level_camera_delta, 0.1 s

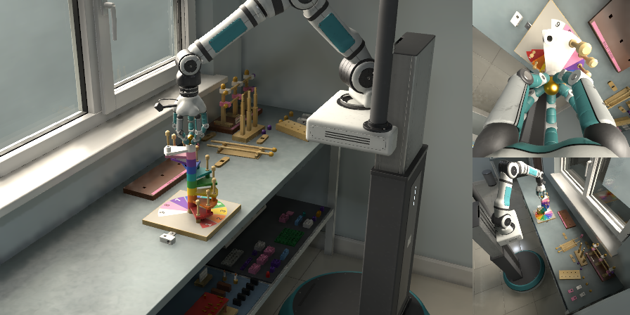R -146 849 2025, 0 100 0, 59 0 80, 22, tips 0 -18 147, 17 -5 146, 11 15 147, -12 15 146, -17 -5 147. Base. Camera 1865, 0 41 91, 100 0 0

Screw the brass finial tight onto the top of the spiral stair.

R500499500500546500485t500509496i487506493m493487493r506488493l514504492 B500500500
